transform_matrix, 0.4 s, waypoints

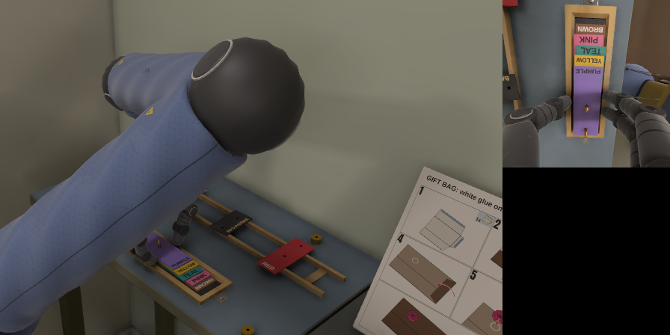R 495 -51 32, 1 0 -100, -97 -24 -1, 53, tips 0 -38 177, 15 38 178, -15 38 178. Base. Camera 90 -1007 775, 46 74 -48, 86 -51 4
matrix: 0.239 -0.971 0.006 0.495 -0.971 -0.239 -0.002 -0.051 0.003 -0.005 -1.000 0.032; gripper: 0.053; thumb: 0.000 -0.038 0.177; index: 0.015 0.038 0.178; middle: -0.015 0.038 0.178
base: 0.000 0.000 0.000

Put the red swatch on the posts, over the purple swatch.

matrix: 0.239 -0.971 0.006 0.495 -0.971 -0.239 -0.002 -0.050 0.003 -0.005 -1.000 0.039; gripper: 0.055; thumb: 0.000 -0.040 0.177; middle: -0.015 0.039 0.178
